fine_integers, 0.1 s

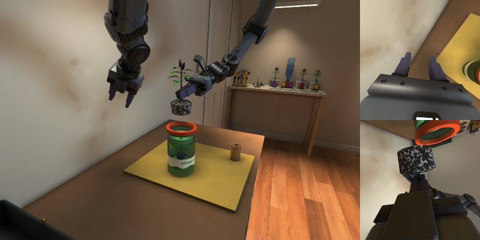R 367 -33 288, 54 78 -33, -82 57 1, 5. L 548 77 281, 49 -38 -79, -87 -23 -43, 48. Base. Camera 176 670 443, 25 -91 -33, -96 -27 2
36688,-3330,28825,-9033,17399,6498,546,54814,7657,28089,-22109,19295,-10126,4771,0,0,0

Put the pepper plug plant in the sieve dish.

36050,-1288,28724,-9018,17396,6507,641,54824,7674,28078,-22108,19295,-10121,4771,-5,-2,0
